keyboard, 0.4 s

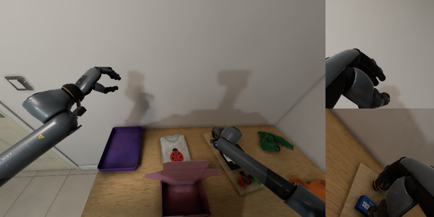R 364 632 420, 23 97 0, 1 0 100, 44, tips 17 16 124, 26 77 125, 6 77 124, -13 40 67. L -198 213 416, 49 55 67, -18 82 -54, 24, tips 16 -26 124, 25 -67 125, 6 -67 124, -14 -68 121. Base. Camera 1485, 0 65 76, 100 0 0

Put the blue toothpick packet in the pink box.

R> d10 f33 w2 x1
